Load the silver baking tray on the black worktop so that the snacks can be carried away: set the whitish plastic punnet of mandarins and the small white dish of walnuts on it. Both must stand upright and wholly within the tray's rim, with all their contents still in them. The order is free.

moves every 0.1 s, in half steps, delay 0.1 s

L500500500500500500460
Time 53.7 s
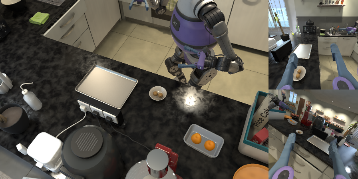C554 R483735582492507401401488507100e525796667 L540734468409507541538474589100e629786488

L497504500499500499460
L494512500494498494460
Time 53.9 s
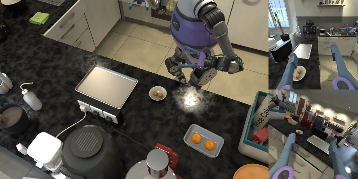C554 R483735582492507401401488507100e525796667 L540735468409507541537474589086e629786488

L489522503489496492460
L483532506483496489461
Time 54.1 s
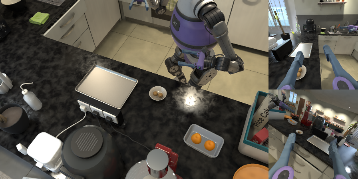C554 R483735582492507401401488507100e525796667 L540736468409511539536475590060e630786488

L477542506477494483500
L476548504476492479500
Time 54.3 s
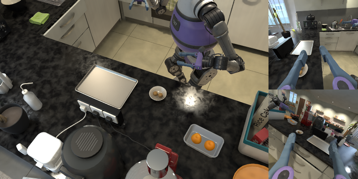C554 R483735582492507401401488507100e525796667 L537742469409521536532482593023e632785487

L475550506475492477500
L475552506473492479500
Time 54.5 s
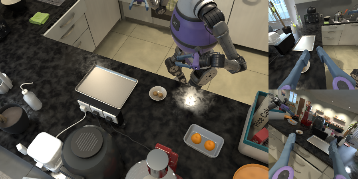C554 R483735582492507401401488507100e525796667 L534747469410532530528488595023e633783486

L475552506475492480500
L475550506475492480500
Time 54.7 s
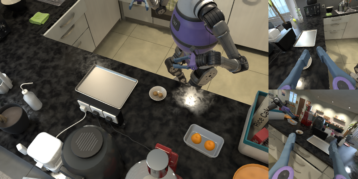C554 R483735582492507401401488507100e525796667 L531752470412539526525494597023e634782485

L475550506473492479500
L475550506473492479500
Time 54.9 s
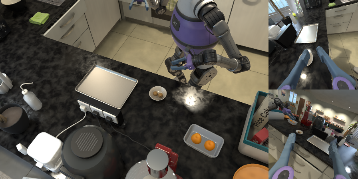C554 R483735582492507401401488507100e525796667 L529757470414548519522502597023e635780484

L476550504473492479500
L476550504473492479500
